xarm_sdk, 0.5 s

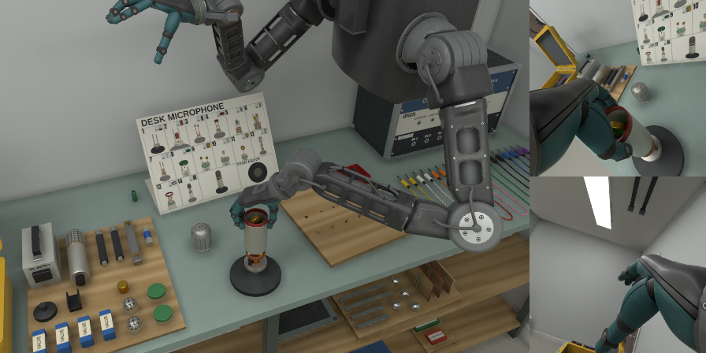R 582 -62 629, 76 30 -57, 61 -7 79, 96, tips 15 -12 123, 21 106 124, 4 106 125, -13 107 122. L 394 116 205, 1 0 -100, -76 65 -1, 52, tips 15 -13 124, 21 -81 125, 4 -81 125, -12 -74 122. Base. Camera 734 885 1009, -33 -71 -62, -91 41 2
right.set_servo_cartesian([582.5, -62.3, 629.2, 125.9, -13.8, 101.9])
right.set_gripper_position(850)
right.move_thumb(15.0, -12.1, 123.1)
right.move_index(21.1, 105.7, 124.2)
right.move_middle(4.0, 106.3, 125.3)
right.move_ring(-12.5, 106.7, 121.6)
left.set_servo_cartesian([393.8, 115.6, 204.9, -179.7, 0.2, -130.3])
left.set_gripper_position(463)
left.move_thumb(14.7, -13.5, 124.3)
left.move_index(20.7, -81.0, 125.5)
left.move_middle(3.5, -80.6, 125.1)
left.move_ring(-12.3, -74.5, 121.6)
base.move(0.0, 0.0, 0.0)

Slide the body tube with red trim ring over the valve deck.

right.set_servo_cartesian([582.6, -62.3, 629.3, 125.9, -13.8, 101.9])
right.move_thumb(14.9, -12.0, 123.1)
left.set_servo_cartesian([393.7, 115.6, 193.5, -179.7, 0.2, -130.3])
left.set_gripper_position(334)
left.move_thumb(16.0, -35.6, 120.5)
left.move_index(20.2, -66.7, 123.7)
left.move_middle(3.9, -72.6, 123.6)
left.move_ring(-12.3, -74.4, 121.6)
base.move(-0.1, 0.0, 0.0)
